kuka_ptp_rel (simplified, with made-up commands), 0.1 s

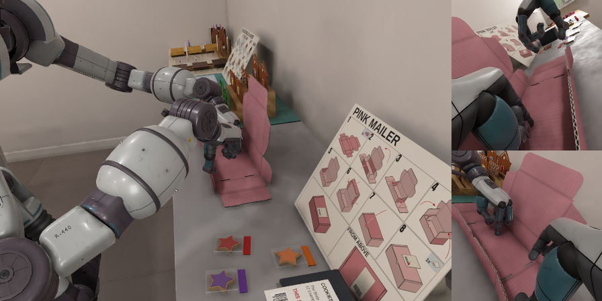R joints 44 47 -33 120 60 -63 14, 602 -119 89, -5 25 -97, 80 59 11, 40, tips 21 17 145, 22 100 147, 8 55 93. L joints 57 48 -55 103 88 -40 -34, 657 80 17, 9 -32 -94, -41 85 -33, 0, tips 29 -54 100, 25 -63 154, 9 -54 93. Torso joints 512. Base. Camera 518 -1003 571, 10 89 -45, 99 -15 -9

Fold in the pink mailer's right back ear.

R: PTP_REL {A1 1.20, A2 0.18, A3 0.02, A4 -3.03, A5 3.47, A6 -0.88, A7 -3.91}
R: GRIP(44.9)
R: SET_thumb({thumb_x -2.2, thumb_y -1.1, thumb_z -0.1})
L: PTP_REL {A1 0.04, A2 -0.04, A3 -0.03, A4 0.00, A5 -0.09, A6 -0.02, A7 0.09}
